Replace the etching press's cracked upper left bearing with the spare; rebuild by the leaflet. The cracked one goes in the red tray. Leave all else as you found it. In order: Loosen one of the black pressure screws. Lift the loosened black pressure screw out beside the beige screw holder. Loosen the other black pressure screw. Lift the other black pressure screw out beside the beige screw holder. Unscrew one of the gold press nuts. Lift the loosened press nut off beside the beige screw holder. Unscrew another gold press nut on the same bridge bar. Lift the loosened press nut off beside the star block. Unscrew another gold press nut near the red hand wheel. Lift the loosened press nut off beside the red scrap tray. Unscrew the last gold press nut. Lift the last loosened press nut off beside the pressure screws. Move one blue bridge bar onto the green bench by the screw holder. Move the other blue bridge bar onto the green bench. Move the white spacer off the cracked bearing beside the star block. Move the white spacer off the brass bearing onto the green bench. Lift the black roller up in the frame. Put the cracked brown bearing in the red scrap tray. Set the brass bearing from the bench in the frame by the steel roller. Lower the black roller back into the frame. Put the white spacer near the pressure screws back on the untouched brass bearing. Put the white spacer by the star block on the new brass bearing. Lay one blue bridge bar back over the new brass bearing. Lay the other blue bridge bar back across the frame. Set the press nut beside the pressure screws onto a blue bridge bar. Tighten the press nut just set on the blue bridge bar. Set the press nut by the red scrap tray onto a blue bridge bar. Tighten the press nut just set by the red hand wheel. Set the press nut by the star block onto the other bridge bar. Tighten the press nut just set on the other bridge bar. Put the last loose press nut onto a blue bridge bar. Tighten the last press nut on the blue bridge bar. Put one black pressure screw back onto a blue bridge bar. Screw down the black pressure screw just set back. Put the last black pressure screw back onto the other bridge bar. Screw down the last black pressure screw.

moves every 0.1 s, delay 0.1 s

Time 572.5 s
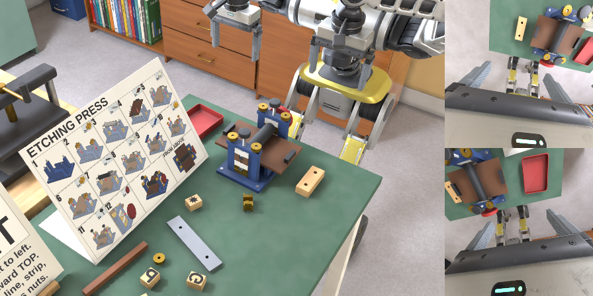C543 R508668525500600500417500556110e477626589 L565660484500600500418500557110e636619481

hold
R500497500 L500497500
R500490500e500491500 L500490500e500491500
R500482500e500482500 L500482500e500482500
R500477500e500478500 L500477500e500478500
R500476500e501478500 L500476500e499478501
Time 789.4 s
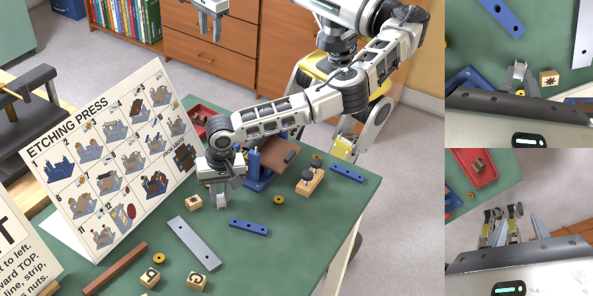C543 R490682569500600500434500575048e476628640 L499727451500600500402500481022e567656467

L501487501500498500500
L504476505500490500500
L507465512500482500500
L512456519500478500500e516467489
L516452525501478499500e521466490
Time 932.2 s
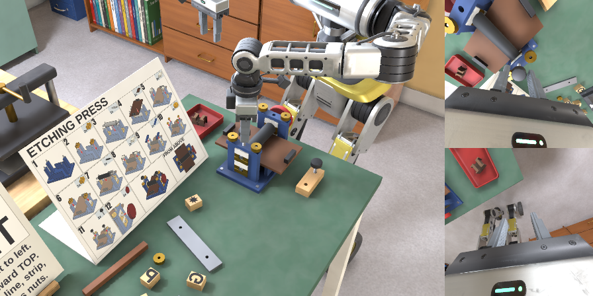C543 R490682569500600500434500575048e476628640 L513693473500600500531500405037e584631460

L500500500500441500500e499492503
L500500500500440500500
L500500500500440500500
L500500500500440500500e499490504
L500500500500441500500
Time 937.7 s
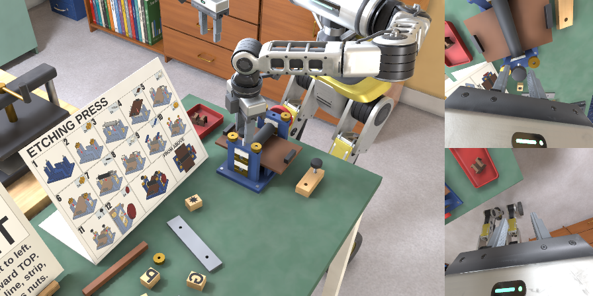C543 R490682569500600500434500575048e476628640 L513694473500600500560500420037e584629460

L500500500500441500500
L500500500500441500500
L500500500500440500500e499491504
L501500500500440500500
L500499500500441500500
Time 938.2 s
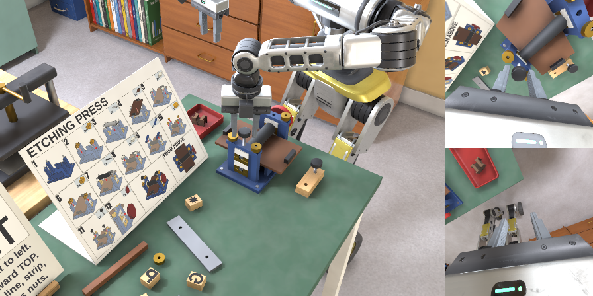C543 R490683569500600500434500575048e476628640 L513694473500600499598501520037e583625462

L500500500500449500463
L500500500500490500500
L500500500501534500500
L500500500501555499500e501506497
L500500500500560500500
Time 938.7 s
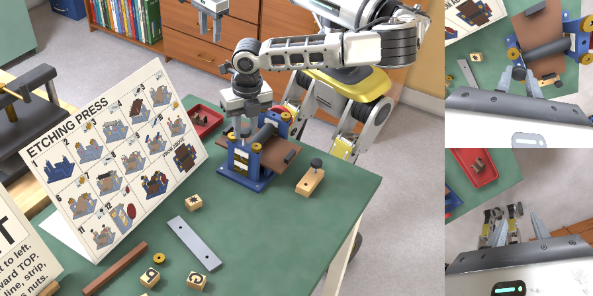C543 R490682569500600500434500575048e476628640 L513694473500600500599500515028e583625462

L500500500500560500500
L500500500500560500500
L500500500500560500500
L500500500500559500500
L500500500500559500500e500505499
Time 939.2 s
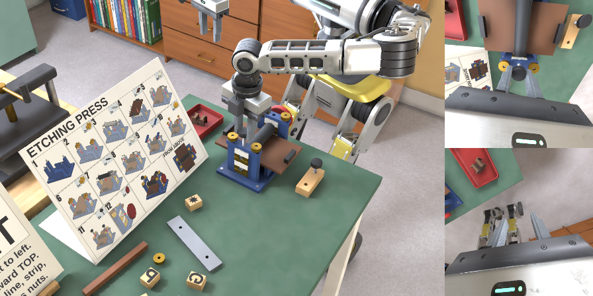C543 R490682569500600500434500575048e476628640 L513694473500600500556500417028e584630460

L500500500499560500500
L500500500499560500500
L500500500500560500500
L500500500500560500500
L500500500500559500500e500503499
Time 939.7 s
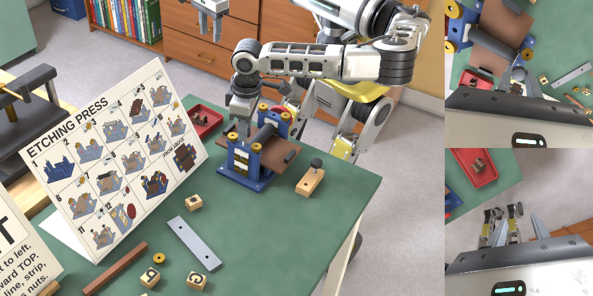C543 R490682569500600500434500575048e476628640 L513694473500600500450500413028e584634459

L500500500500559501500
L500500501500560501500
L500500500500560500500
L500500500500560500500
L500500500500560501500
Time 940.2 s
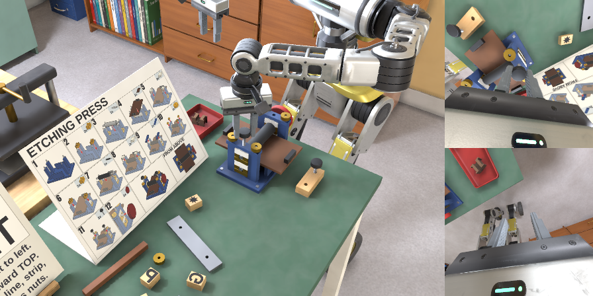C543 R490682569500600500434500575048e476628640 L513694473501600500400500507028e584636458

L500500500500560500500e499502500
L500500501500559500500
L500500500500559501500
L500500500500560500500
L500500500500556500500
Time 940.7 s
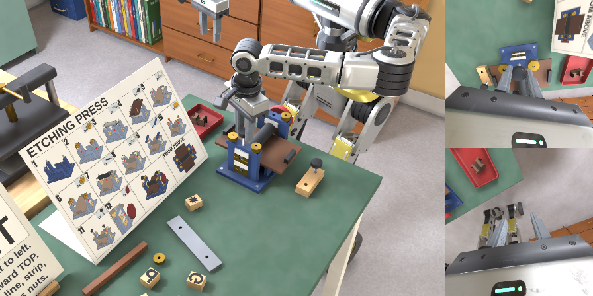C543 R490682569500600500434500575048e476628640 L513694473500600500463501593028e583639458

L500500500501535500500
hold
L500500500500502500500
hold
L500500500500496500510
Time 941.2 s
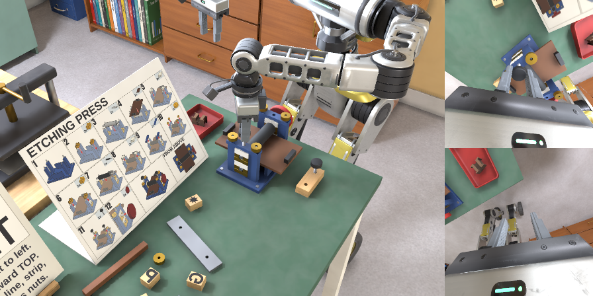C543 R490682569500600500434500575048e476628640 L513694473500600500493500600028e583639458

L500500500500475500509e500495501
L500500500500453500500
L500500500500442500500
L500500501501440500500
L500500500500440500500
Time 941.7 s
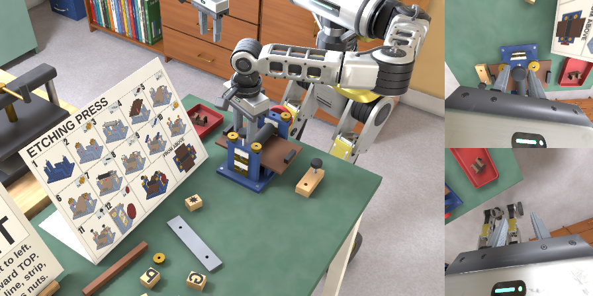C543 R490682569500600500434500575048e476628640 L513694473501600500423500564037e583638458

L500500500500441500500e501493501
L500500500500441500500
L500500500500440500500
L500500500500440500500
L500500500500441500500
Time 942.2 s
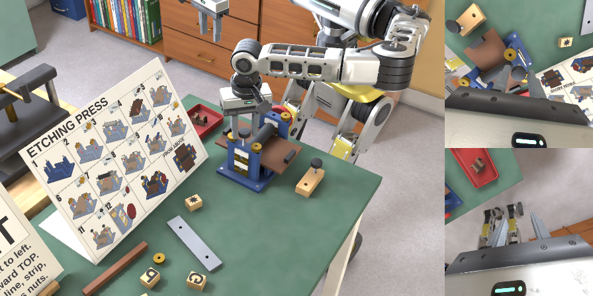C543 R490682569500600500434500575048e476628640 L513694473500600500409500458037e584635459

L500500500500441500500e501493501
L500500500500440500500
L500500500500440500500
L500500501500441500500
L500500500500441500500e500491503
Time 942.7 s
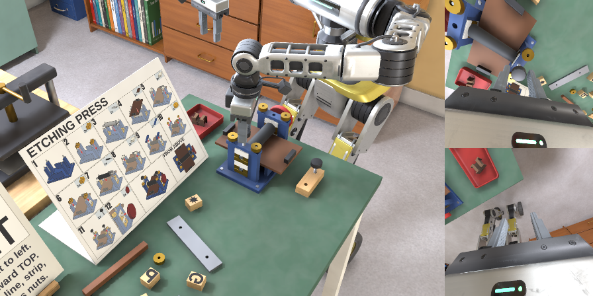C543 R490682569500600500434500575048e476628640 L513694473500600501509501400037e584632459

L500500500500440500500
L500499500500440500500
L500500500500441500500
L500500500500441500500
L500500500500440500500
